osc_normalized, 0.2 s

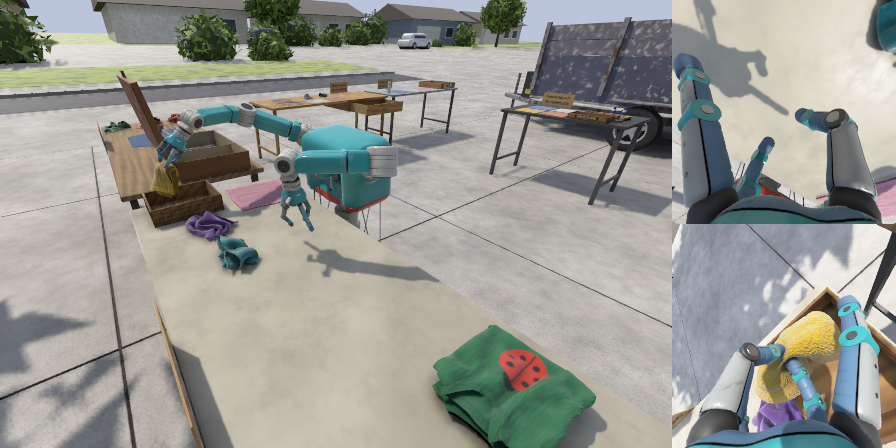R 744 -286 229, 70 0 -71, -71 2 -70, 4, tips 0 -7 122, 76 0 122, 0 10 121, -76 0 122. L 444 307 117, -10 0 -100, 100 -1 -10, 37, tips 0 25 123, 94 0 110, 0 -25 123, -96 0 108. Base. Camera 892 1174 640, -50 -72 -49, -82 58 -1

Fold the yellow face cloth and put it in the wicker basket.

[0.104, -0.001, -0.050, -0.009, -0.064, 0.004, 0.99, 0.000, 0.000, 0.000, 0.000, 0.000, 0.000, 0.000, 0.000, 0.000, 0.000, 0.000, 0.000, 0.000, 0.000, 0.000, 0.000, 0.000, 0.000, 0.41, 0.000, 0.000, 0.000, 0.000, 0.000, 0.000, 0.000, 0.000, 0.000, 0.000, 0.000, 0.000, 0.000, 0.000, 0.000]
